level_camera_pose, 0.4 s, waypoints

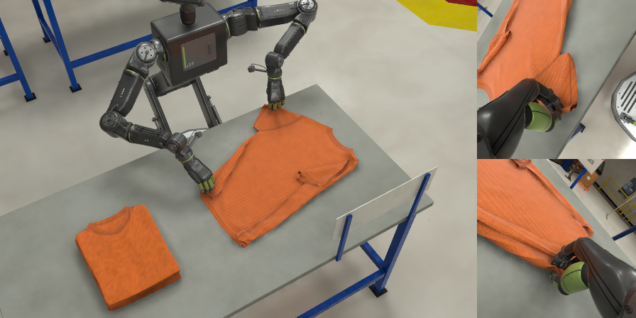R -153 1706 1292, 5 100 -4, 79 -6 -61, 8, tips 16 42 120, 21 63 124, 4 67 124, -12 65 122, -28 67 110. L 126 1691 1733, -3 96 26, -8 -26 96, 0, tips 15 -47 121, 22 -58 125, 4 -57 124, -13 -53 122, -27 -55 109. Base. Camera 1721, -1 77 64, 100 1 0
R462927573505600496579494439008t500500500i500500500m500500500r500500500l500500500 L531923683497596526492474596000t500500500i500500500m500500500r500500500l500500500 B500500500

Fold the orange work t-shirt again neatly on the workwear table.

R462927573505600496579494438000t500508498i500494499m500495500r500496500l500496500 Lt502491496i499511496m500503499
